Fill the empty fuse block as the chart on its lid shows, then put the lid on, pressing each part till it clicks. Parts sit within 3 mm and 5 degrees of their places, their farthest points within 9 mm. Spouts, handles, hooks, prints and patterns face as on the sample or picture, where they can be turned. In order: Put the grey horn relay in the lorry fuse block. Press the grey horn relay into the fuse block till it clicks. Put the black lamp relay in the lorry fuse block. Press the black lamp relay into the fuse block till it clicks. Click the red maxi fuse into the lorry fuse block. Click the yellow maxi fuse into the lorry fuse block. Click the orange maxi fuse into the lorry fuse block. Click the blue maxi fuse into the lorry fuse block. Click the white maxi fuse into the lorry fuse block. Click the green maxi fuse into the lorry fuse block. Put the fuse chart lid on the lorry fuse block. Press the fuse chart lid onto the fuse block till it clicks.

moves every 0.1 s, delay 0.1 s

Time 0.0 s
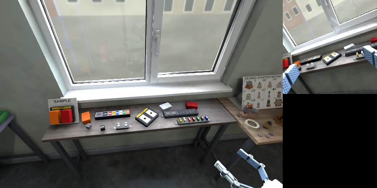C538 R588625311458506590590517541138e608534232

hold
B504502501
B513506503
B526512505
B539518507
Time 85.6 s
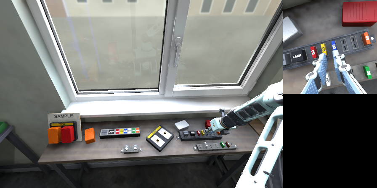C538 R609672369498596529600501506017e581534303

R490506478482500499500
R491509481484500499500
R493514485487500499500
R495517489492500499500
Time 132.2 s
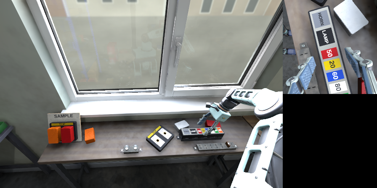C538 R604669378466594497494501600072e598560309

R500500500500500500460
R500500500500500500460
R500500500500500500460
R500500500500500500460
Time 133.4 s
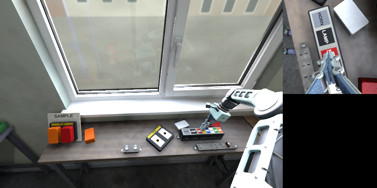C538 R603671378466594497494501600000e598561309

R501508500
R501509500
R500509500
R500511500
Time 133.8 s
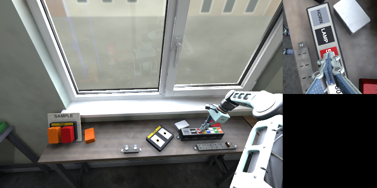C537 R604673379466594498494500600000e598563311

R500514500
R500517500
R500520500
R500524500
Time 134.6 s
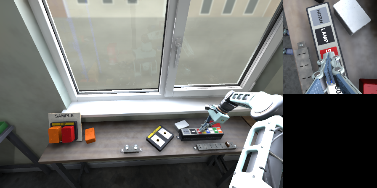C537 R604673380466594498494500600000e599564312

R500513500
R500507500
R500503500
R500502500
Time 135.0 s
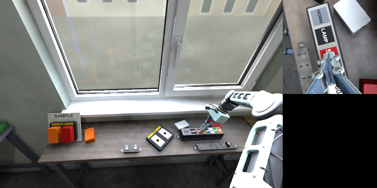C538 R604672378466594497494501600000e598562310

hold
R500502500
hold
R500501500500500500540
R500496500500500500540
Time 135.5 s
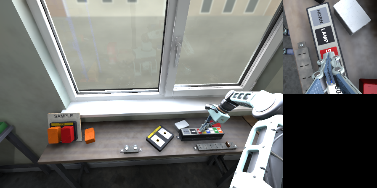C538 R604672378466594497494501600002e598562310

R499489499499500500540
R498477495500500500540e501484492
R495468490500500500540
R492464482500500501538
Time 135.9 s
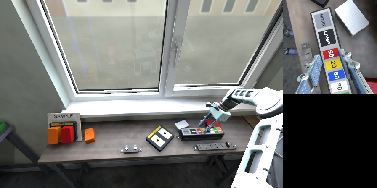C538 R602664376466594497494501600042e597555306

R488465475
R487467473
R488470474
R491479481
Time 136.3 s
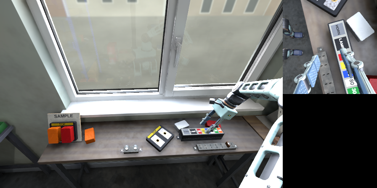C538 R597649365465594498494500600063e594539296

R494487489
R497495495
hold
hold
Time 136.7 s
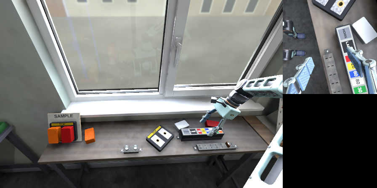C538 R596646362465594497494501600080e592535294

R500500500
hold
hold
hold
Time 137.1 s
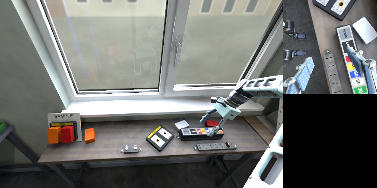C538 R596646362465594497494501600080e592535294

hold
hold
hold
hold
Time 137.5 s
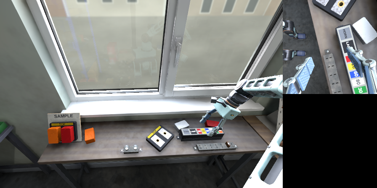C538 R596646362465594497494501600080e592535294

done
